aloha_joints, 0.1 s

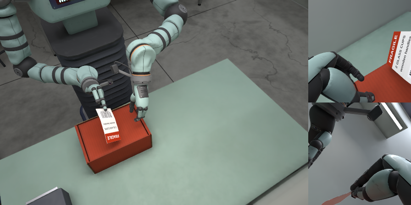R joints 8 13 -41 104 -79 -57 110, 484 -89 207, 95 -6 -31, 31 -2 95, 0, tips 7 35 104, 14 40 104, 5 37 58. L joints 55 26 -50 90 60 -79 89, 536 -10 177, -8 -37 -92, -100 7 6, 15, tips 13 -20 105, 13 -58 105, 6 -37 62. Torso joints 329. Base. Camera 916 -137 800, -51 28 -82, 50 86 -2
[0.963, 0.458, -0.867, 1.569, 1.049, -1.374, 1.560, 0.18, 0.013, -0.020, 0.105, 0.013, -0.058, 0.105, 0.006, -0.037, 0.062, 0.143, 0.224, -0.709, 1.812, -1.387, -0.988, 1.922, 0.00, 0.007, 0.035, 0.104, 0.014, 0.040, 0.104, 0.005, 0.037, 0.058, 0.329, 0.000, 0.000, 0.000]

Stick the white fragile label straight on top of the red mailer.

[0.963, 0.458, -0.867, 1.569, 1.049, -1.374, 1.560, 0.18, 0.012, -0.021, 0.104, 0.013, -0.058, 0.105, 0.006, -0.037, 0.062, 0.142, 0.222, -0.708, 1.810, -1.388, -0.989, 1.928, 0.00, 0.012, 0.040, 0.103, 0.015, 0.036, 0.104, 0.005, 0.037, 0.058, 0.329, 0.000, 0.000, 0.000]
